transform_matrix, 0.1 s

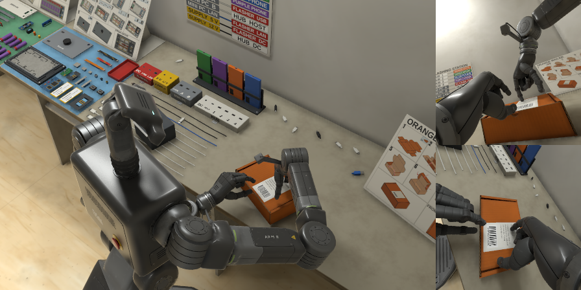R 472 -47 870, -25 -7 -96, 65 73 -23, 48, tips 15 9 125, 13 100 124, 6 44 74, -10 41 66, -21 39 60. L 406 11 878, 87 -27 -42, -47 -15 -87, 12, tips 16 -28 125, 16 -66 125, 6 -44 74, -10 -41 65, -22 -39 59. Base. Camera -350 -838 2299, 41 55 -73, 78 -63 -3
right matrix: -0.720 0.645 -0.254 0.472 0.680 0.729 -0.075 -0.047 0.137 -0.227 -0.964 0.870; gripper: 0.048; thumb: 0.015 0.009 0.125; index: 0.013 0.100 0.124; middle: 0.006 0.044 0.074; ring: -0.010 0.041 0.066; little: -0.021 0.039 0.060
left matrix: -0.170 -0.469 0.867 0.406 -0.953 -0.147 -0.266 0.011 0.252 -0.871 -0.422 0.878; gripper: 0.012; thumb: 0.016 -0.028 0.125; index: 0.016 -0.066 0.125; middle: 0.006 -0.044 0.074; ring: -0.010 -0.041 0.065; little: -0.022 -0.039 0.059
base: 0.000 0.000 0.000

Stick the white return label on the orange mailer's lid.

right matrix: -0.719 0.644 -0.263 0.448 0.682 0.726 -0.085 -0.044 0.136 -0.240 -0.961 0.882; gripper: 0.049; index: 0.013 0.098 0.124; ring: -0.010 0.041 0.065; little: -0.022 0.039 0.059
left matrix: -0.175 -0.514 0.840 0.405 -0.955 -0.121 -0.272 0.040 0.241 -0.849 -0.470 0.884; gripper: 0.035; thumb: 0.015 -0.010 0.125; index: 0.014 -0.083 0.125; middle: 0.006 -0.043 0.074
